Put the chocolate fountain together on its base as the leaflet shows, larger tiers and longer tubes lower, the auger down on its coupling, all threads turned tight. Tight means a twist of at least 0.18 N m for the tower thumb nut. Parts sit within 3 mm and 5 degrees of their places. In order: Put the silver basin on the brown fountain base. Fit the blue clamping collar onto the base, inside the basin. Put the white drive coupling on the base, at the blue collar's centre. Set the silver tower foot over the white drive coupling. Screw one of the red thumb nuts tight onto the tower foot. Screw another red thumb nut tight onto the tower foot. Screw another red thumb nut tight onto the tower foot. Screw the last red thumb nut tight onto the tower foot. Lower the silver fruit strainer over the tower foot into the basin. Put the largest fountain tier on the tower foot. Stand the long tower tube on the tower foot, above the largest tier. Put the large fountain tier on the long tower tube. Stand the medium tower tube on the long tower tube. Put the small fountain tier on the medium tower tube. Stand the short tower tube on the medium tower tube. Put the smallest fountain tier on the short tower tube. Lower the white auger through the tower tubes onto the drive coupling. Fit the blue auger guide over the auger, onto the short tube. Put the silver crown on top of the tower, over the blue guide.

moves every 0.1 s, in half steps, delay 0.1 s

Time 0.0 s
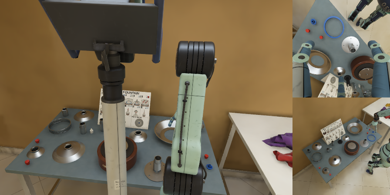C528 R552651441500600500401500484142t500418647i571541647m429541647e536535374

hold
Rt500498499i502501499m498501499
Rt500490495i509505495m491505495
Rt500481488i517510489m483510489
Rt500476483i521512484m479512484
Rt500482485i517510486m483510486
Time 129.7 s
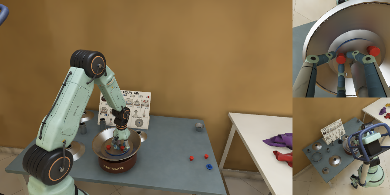C528 R472693452500600500435500576032t500476647i521512647m479512647e448554416

hold
hold
R482502496
R469502492
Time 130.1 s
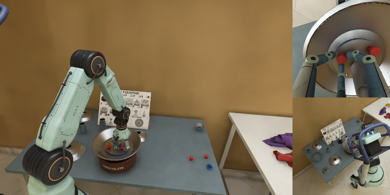C528 R472693452500600500436500576033t500476647i521512647m478512647e448554416

R495500482
R531500477
R542502499
R536502526m503494499
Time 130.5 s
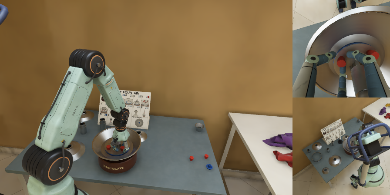C528 R472693449500600501435500576037t500476647i521512647m476518648e448553415

R502500541m503495499
R469500537i495501499m501498500
R458500506i493501499m500499500
R466500469i497500499
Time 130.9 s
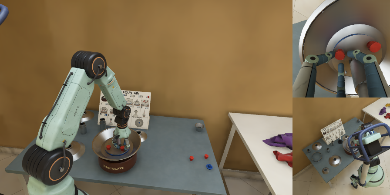C528 R471693455500600500435500576037t500471648i523512647m479512647e448556417

R495502456500500500500t500507498i499500500m500501500
R529502467t500505498
R544502498t500501499
R537502528m502494499
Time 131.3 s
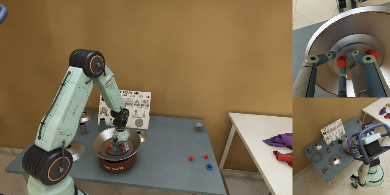C528 R472693449500600500435500576036t500476646i521512647m477519648e447553415

R502500541m502495499
R468500536t500499501m501498500
R459500505i492500499m500499500
R466500469i497500499
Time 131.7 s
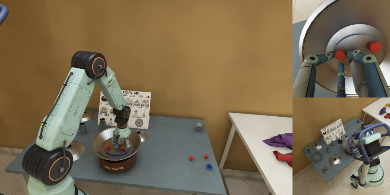C528 R471693455500600500435500576037t500471648i522512647m479512647e448556418

R495502456t500506499i499500500
R529500467t500505498
R544500498t500502499
R534502528t500500499m503494499
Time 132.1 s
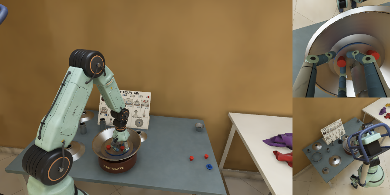C528 R472693449500600500435500576036t500476647i521512647m477519648e448554415

R501500542m502495499
R469500537t500499500m501499499
R459502505i493501498
R467500468i497500499
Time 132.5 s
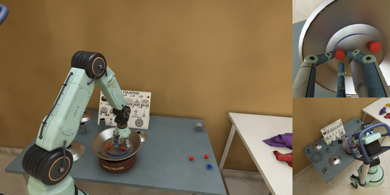C528 R471693456500600500435500576036t500471647i522512647m479512646e448556418

R494502455t500507499i499500499m499500500
R528502466
R542500499t500501500i501500500
R537502528m503494499
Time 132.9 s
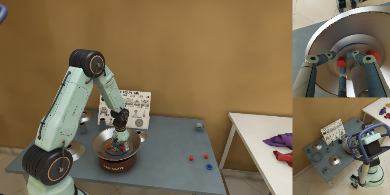C528 R472693449500600500435500576036t500476646i521512646m476519647e448554415

R502500541m502496499
R469500537i495501500
R459502505i492501499m500499500
R467500468i497500500
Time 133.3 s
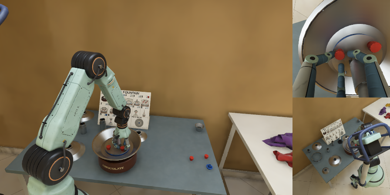C528 R471693455500600500435500576037t500471648i523512647m479512646e448556418

R494502455t500507499
R529500467t500505499
R542500499t500501500
R534502528m503494499
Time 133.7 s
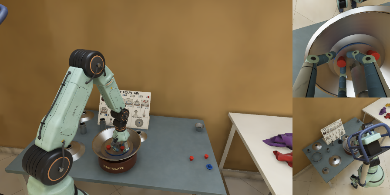C528 R472693449500600500435500576036t500476647i521512647m477518648e448554415

R502500541t500499500m502496499
R469500537
R459502505i493501498m500499500
R467500468i497500499
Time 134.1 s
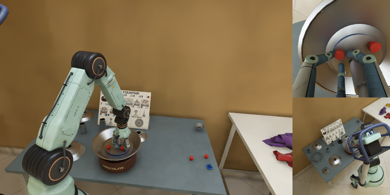C528 R471693455500600500435500576037t500471648i522512647m479512646e448556418

R495502456t500507498i499500499
R528500466t500505498
R544500498t500501500
R537502528i501500501m503494499
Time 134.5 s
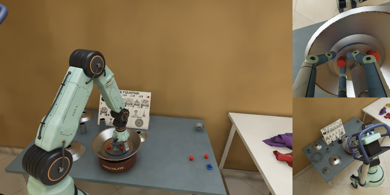C528 R472693449500600500435500576036t500476646i521512646m477519648e448554415

R502500541m502495499
R469500537i495501500m500498500
R459502505i492501499m500499500
R466500469i497500499
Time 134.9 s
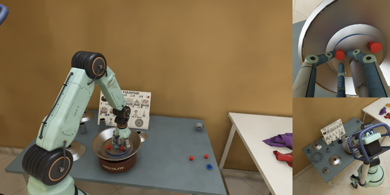C528 R471694455500600500435500576037t500471648i523512647m479512647e448556418

R494502455t500506498
R529502467t500505499
R544500498t500501499
R534500528m503494498
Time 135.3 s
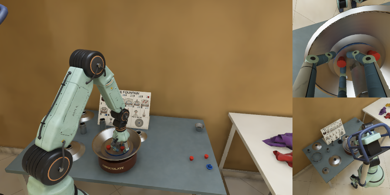C528 R472694449500600500435500576036t500476647i521512647m477519648e448554415

R501500540t500499500m502496499
R469500537
R459502505i493501499m499499500
R466500472i498500500
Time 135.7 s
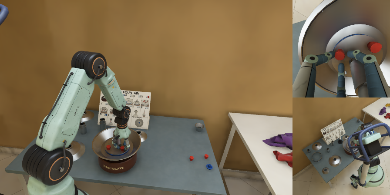C528 R471694455500600500435500576037t500471648i522512647m479512647e448556418

R493502473t500507499
R520500494t500506499
R524500504t500502500
Rt500499500
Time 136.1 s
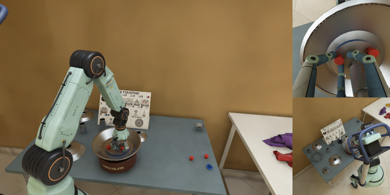C528 R471694452500600500435500576033t500476647i521512647m479512647e447555416

Rt500499500
hold
R497500500
R482500496
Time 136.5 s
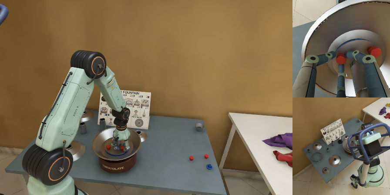C528 R472694452500600500435500576033t500476647i521512647m479512647e448555417

R472498492500502500500
R497498480
R531498474
R542500499
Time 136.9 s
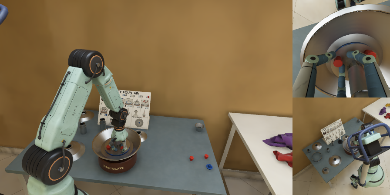C528 R470693449500600500436500577036t500476647i521512647m478518647e447554416

R534502528m503493499
R502500541m503495499
R469500537m501499500
R460502506i493501498
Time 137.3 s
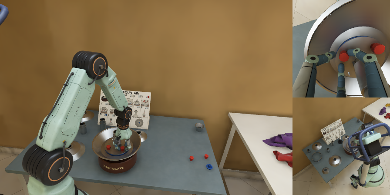C528 R473693454500600500436500577035t500476647i525512648m479512647e449556417

R467500468i497500499
R494502455t500506498i499500500
R529500467t500504499
R542500499
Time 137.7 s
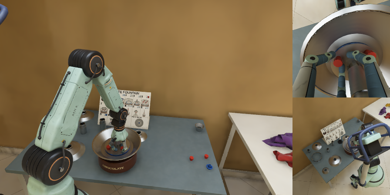C528 R470693449501600500436500577036t500475647i521512647m478518647e447554416

R537502528t500500501m503494498
R501500540t500499500m502495499
R468500536m500498500
R458502506i493501498
